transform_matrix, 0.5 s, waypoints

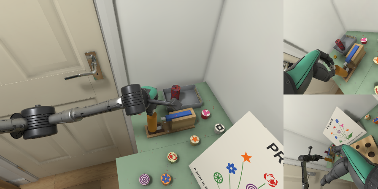R 440 -46 241, -13 99 10, 95 15 -26, 96, tips 15 -12 123, 21 106 124, 4 106 125, -13 107 122, -28 104 102. L 543 362 160, 3 2 -100, -39 -92 -3, 14, tips 16 -34 123, 24 -63 125, 6 -63 124, -10 -43 56, -22 -41 51. Base. Camera 473 -11 691, 7 65 -76, 98 -19 -7
right matrix: 0.273 0.954 -0.126 0.440 -0.059 0.148 0.987 -0.046 0.960 -0.262 0.097 0.241; gripper: 0.096; thumb: 0.015 -0.012 0.123; index: 0.021 0.106 0.124; middle: 0.004 0.106 0.125; ring: -0.013 0.107 0.122; little: -0.028 0.104 0.102
left matrix: 0.918 -0.394 0.032 0.543 -0.395 -0.918 0.024 0.362 0.020 -0.034 -0.999 0.160; gripper: 0.014; thumb: 0.016 -0.034 0.123; index: 0.024 -0.063 0.125; middle: 0.006 -0.063 0.124; ring: -0.010 -0.043 0.056; little: -0.022 -0.041 0.051
base: 0.000 0.000 0.000

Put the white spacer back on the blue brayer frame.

left matrix: 0.918 -0.395 0.031 0.542 -0.395 -0.918 0.024 0.362 0.019 -0.034 -0.999 0.148; gripper: 0.000; thumb: 0.016 -0.043 0.121; index: 0.023 -0.057 0.123; middle: 0.006 -0.059 0.123; ring: -0.011 -0.043 0.056; little: -0.021 -0.041 0.051
